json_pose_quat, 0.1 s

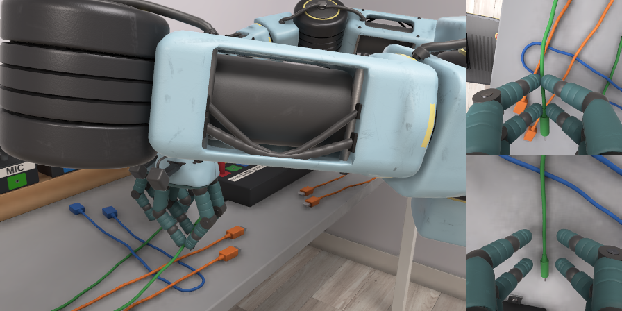R 520 41 28, 1 -8 -100, 98 18 0, 25, tips 19 -20 131, 19 21 131, -19 21 131, -19 -21 131. L 403 143 63, 0 0 -100, 99 16 0, 0, tips 18 4 129, 19 -10 131, -19 -8 129, -19 9 129. Base. Camera 74 603 369, 46 -83 -32, -87 -49 0
{"right": {"position": [0.520, 0.041, 0.028], "rotation": [0.028, 0.640, 0.768, -0.026], "gripper": 0.025, "thumb": [0.019, -0.020, 0.131], "index": [0.019, 0.021, 0.131], "middle": [-0.019, 0.021, 0.131], "ring": [-0.019, -0.021, 0.131]}, "left": {"position": [0.403, 0.143, 0.063], "rotation": [0.001, 0.650, 0.760, 0.000], "gripper": 0.000, "thumb": [0.018, 0.004, 0.129], "index": [0.019, -0.010, 0.131], "middle": [-0.019, -0.008, 0.129], "ring": [-0.019, 0.009, 0.129]}, "base": [0.000, 0.000, 0.000]}

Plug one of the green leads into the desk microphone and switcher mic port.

{"right": {"position": [0.520, 0.040, 0.014], "rotation": [0.031, 0.637, 0.770, -0.026], "thumb": [0.019, -0.021, 0.131]}, "left": {"thumb": [0.018, 0.001, 0.128], "index": [0.019, -0.002, 0.127], "middle": [-0.019, 0.008, 0.121], "ring": [-0.019, -0.006, 0.122]}}
